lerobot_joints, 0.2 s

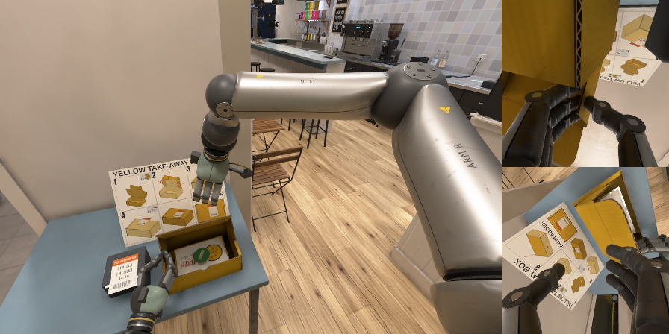R joints 116 28 -105 97 -70 5 7, 626 -92 338, 36 13 -92, -85 46 -27, 55, tips 0 -37 145, 23 35 147, 0 35 147, -23 36 147. L joints 31 37 -92 95 62 -8 -51, 594 82 135, 93 -35 11, 35 94 3, 0, tips 0 6 141, 23 -9 145, 0 -9 145, -23 -9 145. Torso joints 787. Base. Camera 135 -31 734, 78 -29 -56, -35 -94 0
{"right_j1.pos": 115.8, "right_j2.pos": 27.9, "right_j3.pos": -104.9, "right_j4.pos": 97.2, "right_j5.pos": -70.0, "right_j6.pos": 4.7, "right_j7.pos": 7.3, "right_grip.pos": 43, "right_thumb_x.pos": 0.0, "right_thumb_y.pos": -36.9, "right_thumb_z.pos": 144.6, "right_index_x.pos": 23.0, "right_index_y.pos": 35.5, "right_index_z.pos": 146.8, "right_middle_x.pos": 0.0, "right_middle_y.pos": 35.5, "right_middle_z.pos": 146.8, "right_ring_x.pos": -23.0, "right_ring_y.pos": 35.5, "right_ring_z.pos": 146.8, "left_j1.pos": 31.3, "left_j2.pos": 36.7, "left_j3.pos": -92.0, "left_j4.pos": 94.6, "left_j5.pos": 61.5, "left_j6.pos": -8.3, "left_j7.pos": -50.8, "left_grip.pos": 0, "left_thumb_x.pos": 0.0, "left_thumb_y.pos": 6.0, "left_thumb_z.pos": 141.4, "left_index_x.pos": 23.0, "left_index_y.pos": -8.8, "left_index_z.pos": 145.3, "left_middle_x.pos": 0.0, "left_middle_y.pos": -8.7, "left_middle_z.pos": 145.5, "left_ring_x.pos": -23.0, "left_ring_y.pos": -8.8, "left_ring_z.pos": 145.3, "t1.pos": 787.1, "forward.pos": 0.0, "left.pos": 0.0, "turn_left.pos": 0.0}

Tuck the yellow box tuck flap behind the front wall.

{"right_j1.pos": 115.2, "right_j2.pos": 15.7, "right_j3.pos": -109.2, "right_j4.pos": 83.2, "right_j5.pos": -70.0, "right_j6.pos": 12.2, "right_j7.pos": -4.9, "right_grip.pos": 50, "right_thumb_x.pos": 0.0, "right_thumb_y.pos": -41.9, "right_thumb_z.pos": 144.6, "right_index_x.pos": 23.0, "right_index_y.pos": 40.5, "right_index_z.pos": 146.8, "right_middle_x.pos": 0.0, "right_middle_y.pos": 40.5, "right_middle_z.pos": 146.8, "right_ring_x.pos": -23.0, "right_ring_y.pos": 40.5, "right_ring_z.pos": 146.8, "left_j1.pos": 31.4, "left_j2.pos": 36.7, "left_j3.pos": -92.0, "left_j4.pos": 94.7, "left_j5.pos": 61.4, "left_j6.pos": -8.3, "left_j7.pos": -50.7, "left_grip.pos": 0, "left_thumb_x.pos": 0.0, "left_thumb_y.pos": -5.2, "left_thumb_z.pos": 136.2, "left_index_x.pos": 23.0, "left_index_y.pos": 0.4, "left_index_z.pos": 141.1, "left_middle_x.pos": 0.0, "left_middle_y.pos": 2.2, "left_middle_z.pos": 140.5, "left_ring_x.pos": -23.0, "left_ring_y.pos": 2.0, "left_ring_z.pos": 140.3, "t1.pos": 786.2, "forward.pos": 0.1, "left.pos": -0.2, "turn_left.pos": 0.0}
